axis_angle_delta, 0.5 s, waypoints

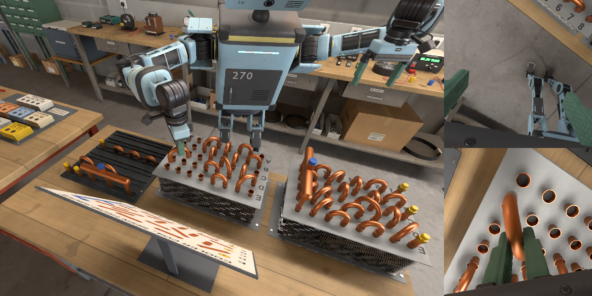R 516 -300 227, 0 1 -100, -93 -38 0, 14. L 409 332 440, 0 0 -100, 0 -100 0, 110. Base. Camera 1027 -200 705, -74 6 -67, 4 100 5

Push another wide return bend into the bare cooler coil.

right position: 0.3 2.4 -1.8; rotation: -0.14 -0.09 0.99 1.1; gripper: 0.0
left position: 0.0 0.0 0.0
base: 0.0 0.0 0.0
